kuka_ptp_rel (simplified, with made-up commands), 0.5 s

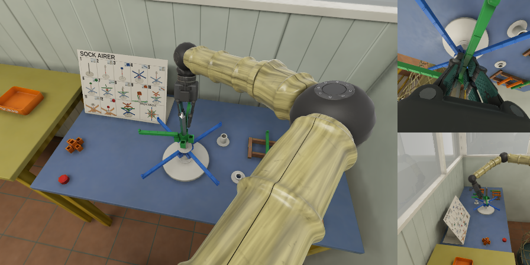R joints 93 30 69 83 -69 -90 40, 757 -132 935, -40 -7 -91, 16 -99 0, 11. Torso joints 735. Camera 273 -302 1552, 58 14 -80, 25 -97 1

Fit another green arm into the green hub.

PTP_REL {A1 0.81, A2 0.27, A3 -0.01, A4 0.73, A5 0.34, A6 -0.22, A7 0.26}
GRIP(27.5)
